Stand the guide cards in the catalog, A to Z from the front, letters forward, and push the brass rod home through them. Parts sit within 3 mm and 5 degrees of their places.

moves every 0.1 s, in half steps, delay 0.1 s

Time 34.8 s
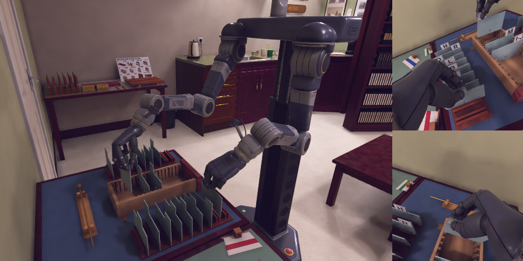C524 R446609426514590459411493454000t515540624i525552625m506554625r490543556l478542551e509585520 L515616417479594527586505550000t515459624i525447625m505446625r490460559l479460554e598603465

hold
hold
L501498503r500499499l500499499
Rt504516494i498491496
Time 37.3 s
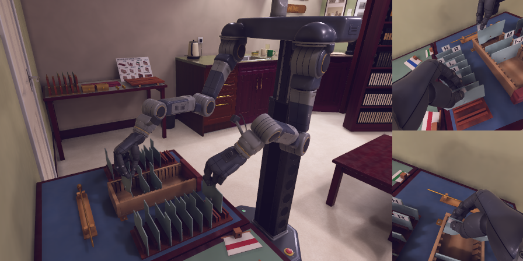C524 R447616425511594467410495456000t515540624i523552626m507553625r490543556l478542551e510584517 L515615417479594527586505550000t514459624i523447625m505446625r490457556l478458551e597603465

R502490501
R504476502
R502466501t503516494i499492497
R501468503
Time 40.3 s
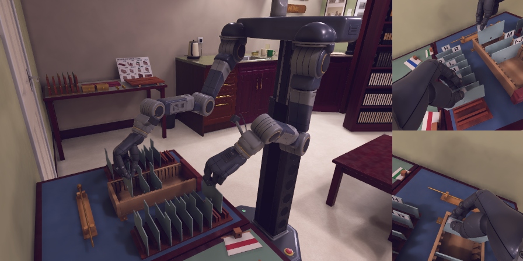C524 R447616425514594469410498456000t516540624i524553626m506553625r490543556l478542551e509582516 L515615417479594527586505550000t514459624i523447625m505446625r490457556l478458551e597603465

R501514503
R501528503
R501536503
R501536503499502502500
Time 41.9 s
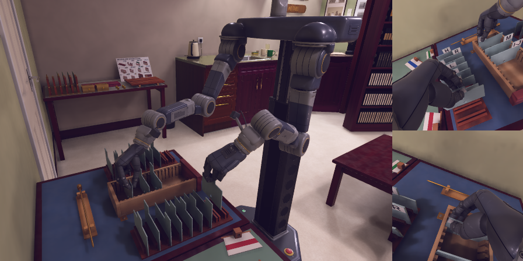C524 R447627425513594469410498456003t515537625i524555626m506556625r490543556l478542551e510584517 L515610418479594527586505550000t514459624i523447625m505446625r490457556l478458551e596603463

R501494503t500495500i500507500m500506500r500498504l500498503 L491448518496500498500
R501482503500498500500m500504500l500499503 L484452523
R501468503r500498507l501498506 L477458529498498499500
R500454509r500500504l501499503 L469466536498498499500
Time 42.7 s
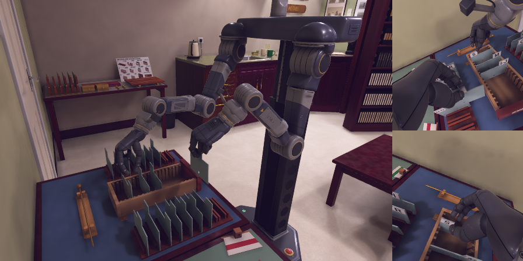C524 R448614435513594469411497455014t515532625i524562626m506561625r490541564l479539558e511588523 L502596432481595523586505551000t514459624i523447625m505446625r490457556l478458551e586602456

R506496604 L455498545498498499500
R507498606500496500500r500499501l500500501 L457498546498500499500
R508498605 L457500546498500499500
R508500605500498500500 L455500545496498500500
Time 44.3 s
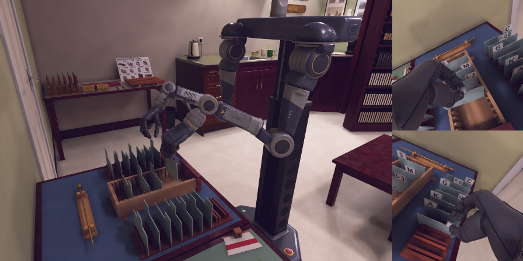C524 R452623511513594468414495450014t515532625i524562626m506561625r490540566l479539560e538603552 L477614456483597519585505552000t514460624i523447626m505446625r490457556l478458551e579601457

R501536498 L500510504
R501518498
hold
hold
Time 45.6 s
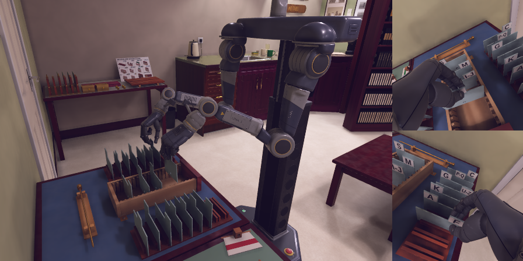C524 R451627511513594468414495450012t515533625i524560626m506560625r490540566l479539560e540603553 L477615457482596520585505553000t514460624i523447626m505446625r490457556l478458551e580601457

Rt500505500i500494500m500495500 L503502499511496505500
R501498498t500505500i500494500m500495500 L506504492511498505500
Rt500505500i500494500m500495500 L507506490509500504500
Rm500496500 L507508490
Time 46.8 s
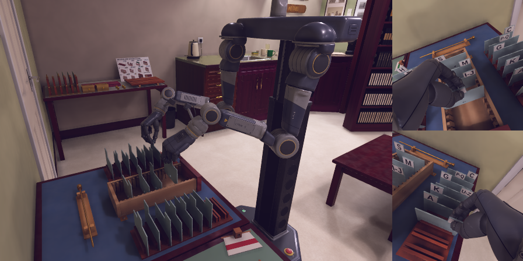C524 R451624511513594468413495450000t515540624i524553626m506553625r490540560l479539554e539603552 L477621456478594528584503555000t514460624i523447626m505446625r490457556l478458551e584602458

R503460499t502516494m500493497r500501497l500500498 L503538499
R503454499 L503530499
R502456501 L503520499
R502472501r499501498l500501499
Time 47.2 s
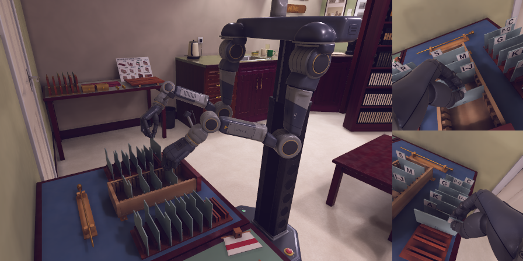C524 R451616511513594468414495450000t515540624i524552626m507553625r490541558l479539553e535603552 L477627455478594528584504555000t514460624i523447626m505446625r490457556l478458551e587602459

L502502501
hold
Rr500502499l500501499
Lt501488496i499507497m500506497
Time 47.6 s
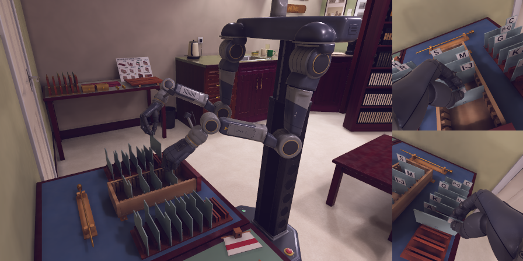C524 R451615511513594468413495450000t515540624i524552626m507553625r490542556l478541551e535603551 L477627455478594528584504555000t514460624i523447626m505446625r490457556l478458551e587602459

R501492498 Lt500496499i500502499m500502499
R502482496 Lt500501500i500499500m500499500
R506468492 Lt500502500i500498500m500498500
R510454489502500501500 L502498501t500503500i500497500m500497500
R511444483504502502500 Lt500504500i500496500m500496500
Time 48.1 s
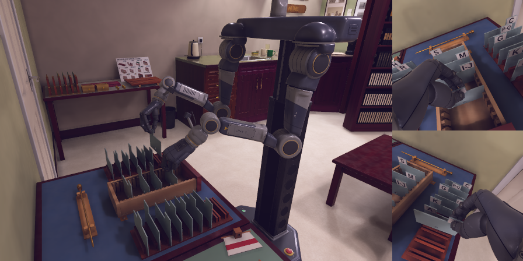C524 R452609509512594469413495450000t515540624i524552626m507553625r490543556l478541551e532602551 L477627456478594528584503555003t514462625i523445626m505444625r490457556l478458551e587602459

R512442477 L502494501t501506500i500494500m500494500r500502504l500502503
R517448466503500499500 L503482499m500496500r500501503l501503505
R520458454503502499500 L503468499m501498500r500502506l500501503
R524472443504502502500 L504454496500502500500l501502503
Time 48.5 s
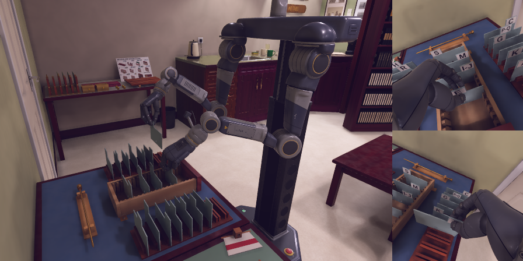C524 R454599503512595470413496451000t515540624i524552626m507553625r490543556l478541551e527601548 L478624456478594528584504555013t515468625i523439625m505439625r490459559l478460554e586602459

R525482436 L511446487l501502503
R527490433502500501500 L526456466499502502500r500500502
R526496430502502501500 L542474443r500500502l501500502
R526500430502502501500 L554488427500502500500r500500502
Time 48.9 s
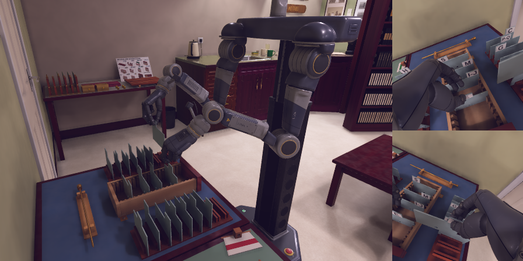C524 R460595489511595472412496452000t515540624i524552626m507553625r490543556l478541551e525600545 L481615450478594527584504554014t515468625i523439626m506439625r490460563l479462557e587602458

R527500433502502501500 L559494418r500500502
R527502433 L562498417500502500500r500500502l500499501
R524506434502500501500 L562500417498504499500
R522514442504502502500 L562500417
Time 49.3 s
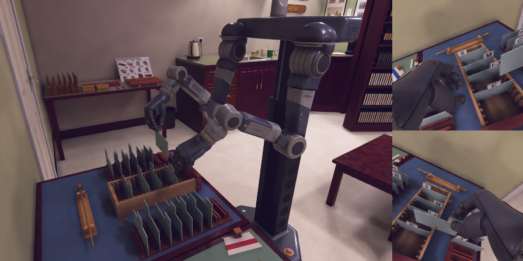C524 R465596474510596474412496453000t515540624i524552626m507553625r490543556l478541551e524599541 L494614432478594528585505552014t515468625i523439626m506439625r490460566l479461559e592603460

R520522452 L560498416500502500500l500500501
R516536463 L560498416499502502500
R513544473 L557502421
R511546483 L546510438498502499500
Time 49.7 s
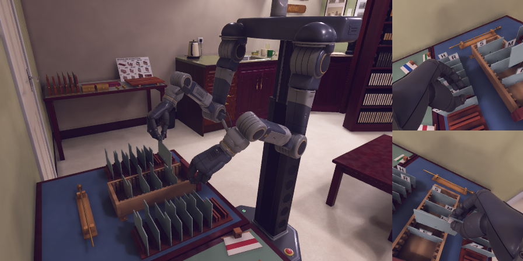C524 R469604463509596475411496454000t515540624i524552626m507553625r490543556l478541551e526600540 L509614411478594527586506551014t515468625i523439626m506439625r490460566l479461560e591603459

R506544492t503516494l500501500 L533520456
R504536496 L517536475
R504524497 L507548490
R504516497 L501546498
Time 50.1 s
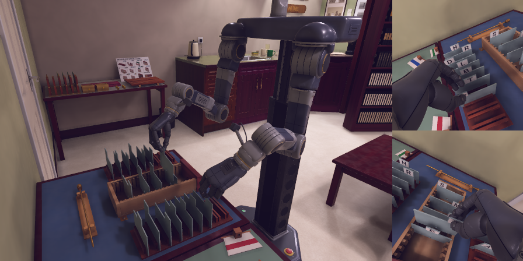C524 R470612461509596475411496454000t515540624i524553626m507553625r490543556l478542551e529601542 L514620404479594527587505550014t515468625i523439626m506439625r490460566l479461560e592603459

R504512497 L500536500
L501520503
R502502501
hold
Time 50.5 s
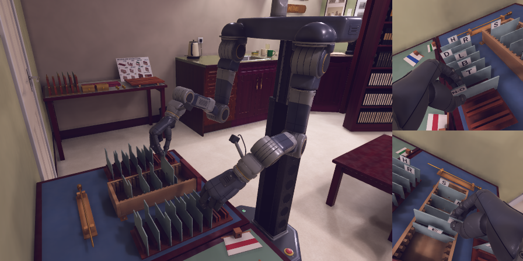C524 R470614460509596475411496454000t515540624i524553626m507553625r490543556l478542551e530601543 L513627404478594527586505550014t515468625i523439626m506439625r490460566l479461560e593603460

hold
R501498503
hold
R500498504
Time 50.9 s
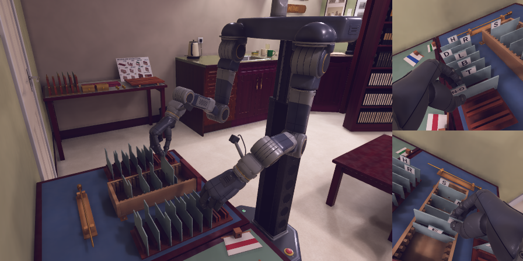C524 R470614460509596475411496454000t515540624i524553626m507553625r490543556l478542551e530601543 L513627404479594527586505550014t515468625i523439626m506439625r490460566l479461560e593603460

L499498502
hold
R501500503
hold
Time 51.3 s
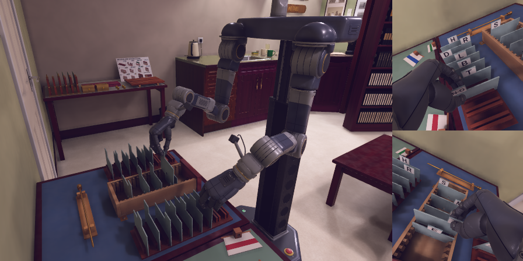C524 R470614461509596475411496454000t515540624i524553626m507553625r490543556l478542551e530601543 L513627404479594527586505550014t515468625i523439626m506439625r490460566l479461560e593603460

hold
hold
Lt500498500i500501500m500501500
R503498499 Lt500494500i500505500m500505500
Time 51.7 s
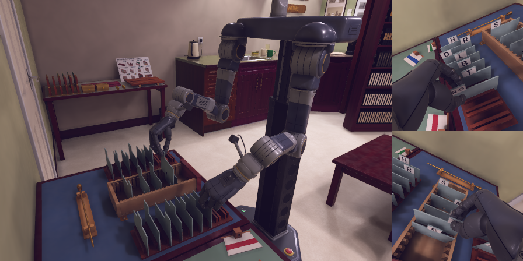C524 R470614461509596475411496454000t515540624i524553626m507553625r490543556l478542551e530601543 L513627404479594527586505550014t515468625i523439626m506439625r490460566l479461560e593603460

R504500496496500500500
R502504501492500498500 Lt500494500i500506500m500505500
R497508510491500496500 Lt500495500i500506500m500505500
R495510511491500496500 Lt500495500i500506500m500505500
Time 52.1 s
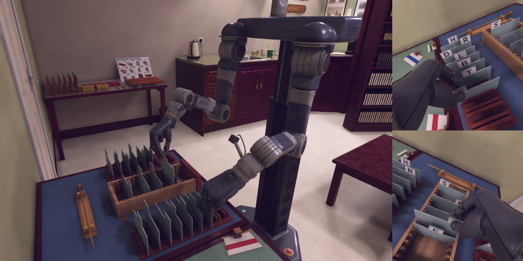C524 R470615461511595470411495454000t515540624i524553626m507553625r490543556l478542551e531602545 L513627404479594527586505550001t515461625i524446626m507445626r490460566l479461560e593603460

R496512509 L499498502t500496499i500502499m500501499
R498506508498500499500 Lt501489496i499504498m499503498r500500498l500500498
R500500504 Lt502483493i498506496m499505496r500500497l501500497
Lt502482493m499506497r500500497
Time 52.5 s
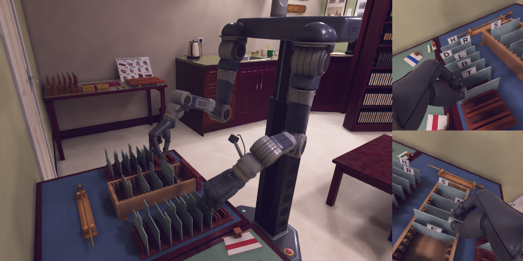C524 R470617462512594468411496454000t515540624i524553626m507553625r490543556l478542551e532602546 L513627404479594527586505550000t515460625i524447626m506446625r490460564l479461558e593603460

Lt502481493i498509496m500508497r500500497l501499497
Lt502483494r500500497
Li498511496m500509496r500500497l500500498
R502500501 Lr500500497l500500498
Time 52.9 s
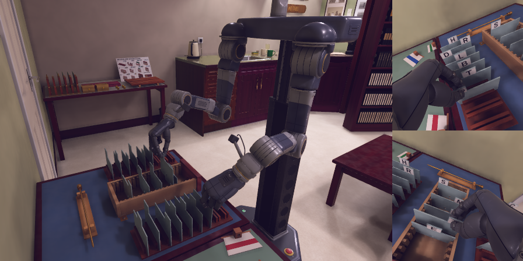C524 R469617462512594468411496454000t515540624i524553626m507553625r490543556l478542551e532602546 L513627404479594527586505550000t515459625i524447626m507446626r490460561l479460555e593603460

R503500499
Li497509496r500499497l500499498
hold
hold
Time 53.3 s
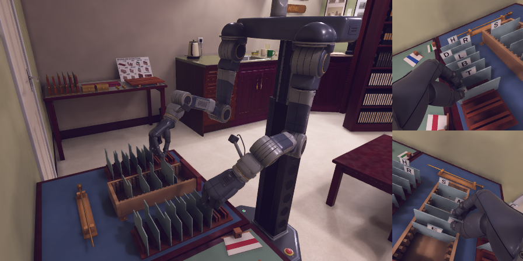C524 R470617461512594468411496454000t515540624i524553626m507553625r490543556l478542551e532602546 L513627404479594527586505550000t515459625i524447626m507446625r490459558l478460553e593603460

R501514503 L502492501r500499499l500499499
R501528503 L500484500
R502536501 L500472500
R502538501 L501460503r499499499l500499499
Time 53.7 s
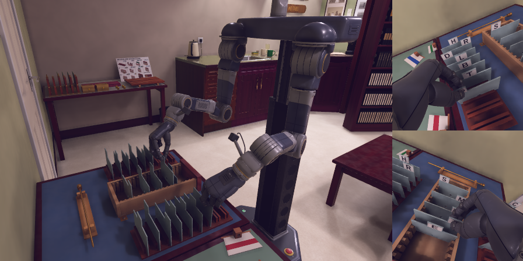C524 R470622461512594468411496454000t515540624i524553626m507553625r490543556l478542551e534602547 L513623404478594527586505550000t515459625i523447626m507446625r490459557l478459552e592603459

R502530501 L501454503
R501518503 L502456501
R501508503 L502474501
hold
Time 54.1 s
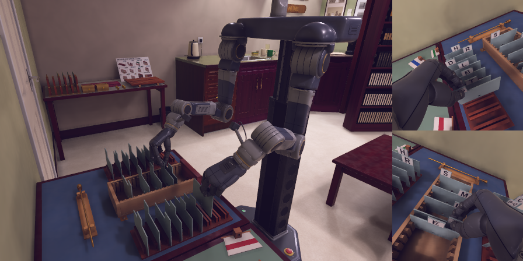C524 R470627461512594468411496454000t515540624i524553626m507553625r490543556l478542551e535602548 L513615404479594527586505550000t515459625i523447626m507446625r490458556l478458551e590603456

hold
Rt503512496i499494498m499494497 L500482504
Rt501504499i500498499m500498499 L496460507
R502498501t500499500i500501500m500501500 L495434511496500498500
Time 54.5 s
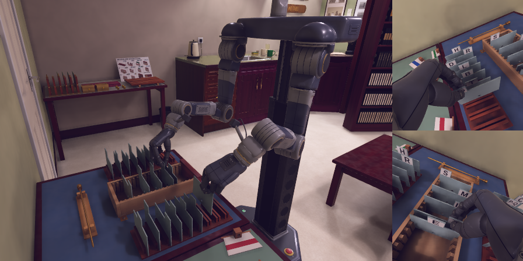C524 R470627461512594468411496454000t516539625i525553626m507553625r490543556l478542551e535603548 L512611405478594527586505550000t515459625i523447626m507446625r490458556l478458551e589602455

Rt500498500i500502500m500502500 L492412516497500496500
Rt500497500i500503500m500503500 L482408522497500496500e461484454
R502494501t500496500i499504500m500504500 L467418526497500496500
R502482501t500495500i499507500m500506500r500498503l501498502 L445440531496500496500
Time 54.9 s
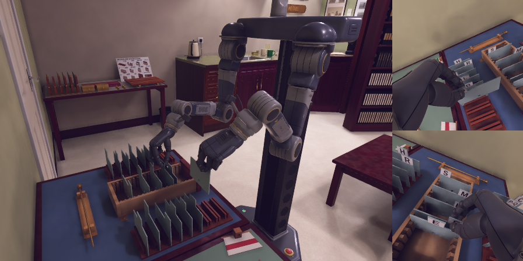C524 R470626461512594468411496454006t515536625i524556626m507557625r490543556l478542551e535602548 L508593408481595524586504550000t515459625i523447626m507446625r490458556l478458551e580599446

R501466503r500499503l500499502 L420462539
R498454508500498500500r500498506l501498505 L408480541496500498500
R491448518r500499504 L403492543495500497500
R479458543500498500500 L401498542
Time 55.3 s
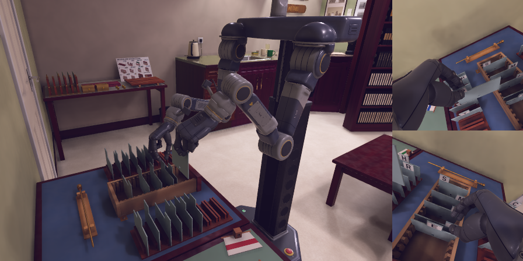C524 R469617463512594468412495453014t515532625i524562626m507561625r490541562l479539556e533602546 L488587417484596521587503550000t515459625i523447626m507446625r490458556l478458551e569594442

R466474568500496500500r500500502l500500502 L401500542496498498500
R457488586r500500502 L403502543496498498500
R455496591498496499500r500500502l500500502 L405508542496500498500
R460508581r500500502 L420524536496500498500
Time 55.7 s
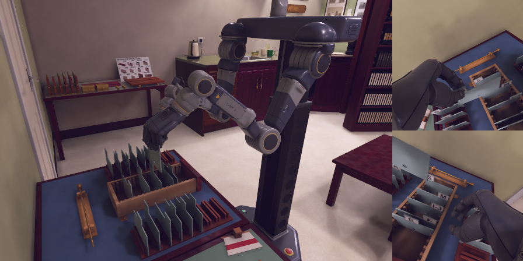C524 R460614480513594468413495451014t515532625i524562626m507561625r490541564l478539558e533602549 L466588426486597519586502550000t515459625i523447626m507446625r490458556l478458551e556587442

R469520563499498502500l501500502 L438544530
R481536538r500500502 L463570520497498501500
R493548514r500499501 L484586514
R498548504 L495582511
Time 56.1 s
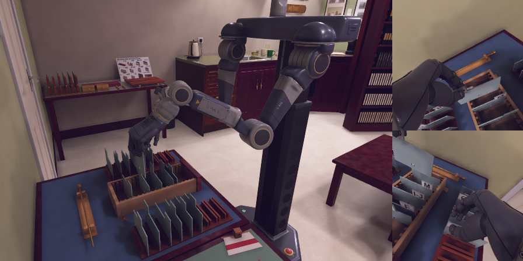C524 R455622489513594468414495450014t515532625i524562626m507561625r490541566l479539560e536603551 L456602431487598517586502551000t515459625i523447626m507446625r490458556l478458551e556588445

R500538500 L498564508
R500520500 L499544506
L499528506
L500512504
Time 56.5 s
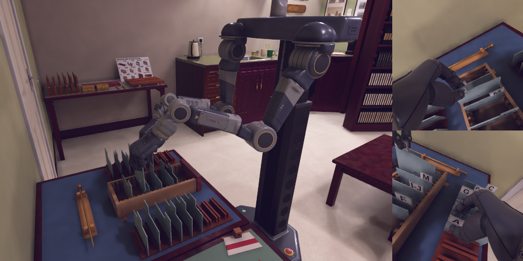C524 R454627489513594468413495450014t515532625i524562626m507561625r490540566l479539560e537603551 L455614433487598517586503551000t515459625i523447626m507446625r490458556l478458551e558590447

hold
hold
hold
hold
L503500499
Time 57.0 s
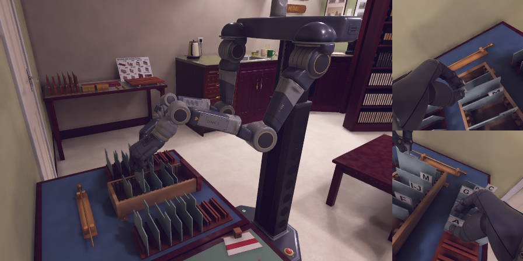C524 R454627489513594468413495450014t515532625i524562626m507561625r490540566l479539560e537603551 L455614433486598517586503551000t515459625i523447626m507446625r490458556l478458551e559590447

hold
L503498499
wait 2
Rt500506500i500493500m500495500 L503498504504500502500
L502500505507500504500t503482493i499509497m498509496r500499500
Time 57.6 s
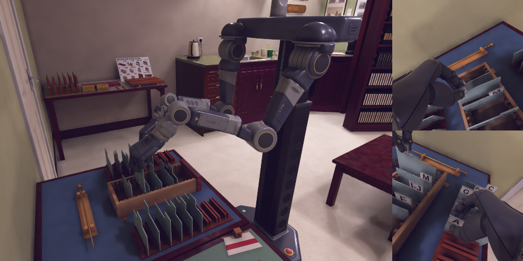C524 R454627489513594468413495450014t515532625i524562626m507561625r490540566l479539560e537603551 L455614432486597518586503551000t515459625i523447626m507446625r490458556l478458551e559591447

Rt500506500i500492499m500495500 L503504499509500504500
Rt499505500i500493499m500495500 L506508492508500506500
R501498498t499505500m500495500 L507512490506500505500
Rt500503499i499498499m499499499 L508510493505500503500
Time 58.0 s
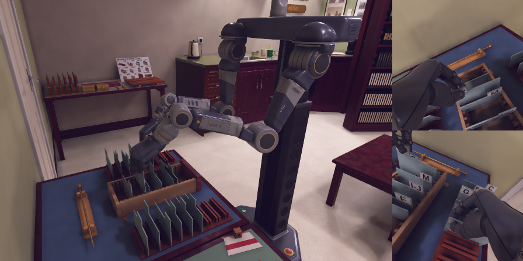C524 R454627489513594468413495450001t515538625i524553626m507554626r490540566l479539560e537603551 L456615432483596524586503551000t515459625i525447626m506447626r490457556l478458551e561592447

Rt501510496i498496498m499498498r500500498l500500498 L504506496
Rt502515494i498493497m499495497r500500497
Rt502516494i498492497m500493497r500500497l501500497
Ri498491496r500500497
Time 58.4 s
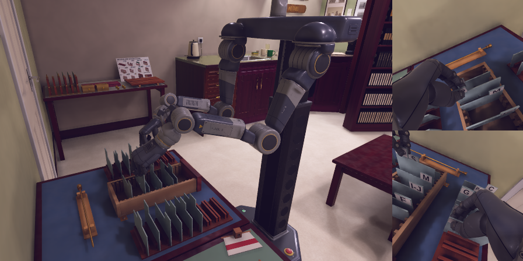C524 R454627489513594468413495450000t515540624i524553626m506554625r490540564l479539558e537603551 L456616431482595525586502551000t515459625i525447626m506446626r490457556l478458551e561592447

Rr500500497l501500497
R502498501r500500497 L504500502
R502492501r500500497l500500498 L502514501
R500484500i498491497r500501497l500500498 L502528501
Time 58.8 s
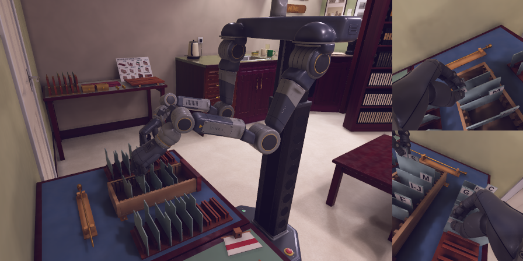C524 R454626489513594468413495450000t515540624i523553625m507554625r490540560l479539554e537603551 L456618431482595525586503551000t515459625i525447626m506446626r490457556l478458551e562592447

R500472500 L502536501
R502460501r500501498l500501498 L502538501
R502454501 L502530501
R502456501 L504518502
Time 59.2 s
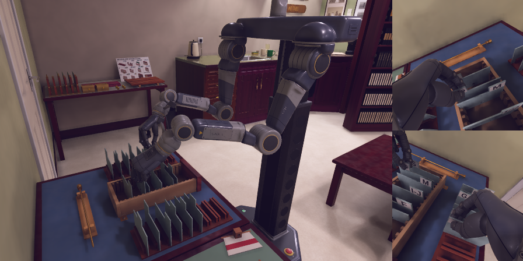C524 R454620489513594468413494450000t515540624i523553626m507554625r491541558l479540552e534602550 L456625431482595525586502551000t515459625i525447626m506446626r490457556l478458551e563593448

R502472501r499501499l500501499 L502508501
hold
hold
Rr500502499l500501499
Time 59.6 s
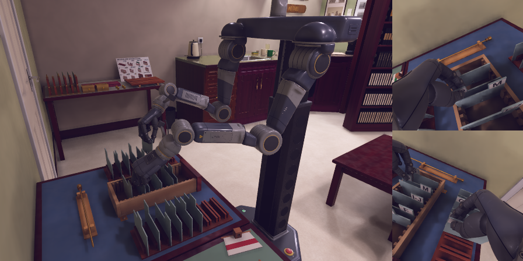C524 R454615489513594468413495450000t515540624i523553626m507554625r490541556l478541551e533602549 L456627431482595525586503551000t515459625i525447626m506446626r490457556l478458551e563593448

R503498499 Lt502487495i497507497m500506497
R504490497 Lt500495499i499502499m500502499
R504480496 Lt500501500i500499500m500499500
R506462492499500497500 Lt500502500i501498500m500498500
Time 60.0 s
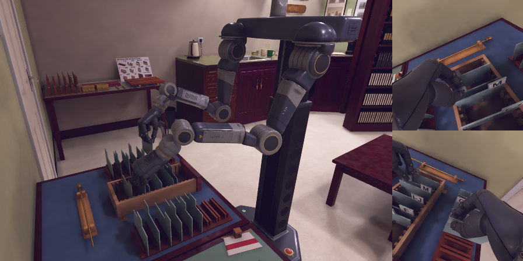C524 R454614489513594468413495450000t515540624i523553626m507554625r490543556l478542551e532602549 L456627431482595525586503551000t515460625i524446626m506446626r490457556l478458551e563593448

R508446488 L503498499t500503500i500497500m500497500
R515440483499502497500 Lt500504500i500496500m500496500
R524440478497502496500 L502494501t500506500i500493500m500494500r500502503l501502503
R536450469 L504480502i499495500r501503504l501503504
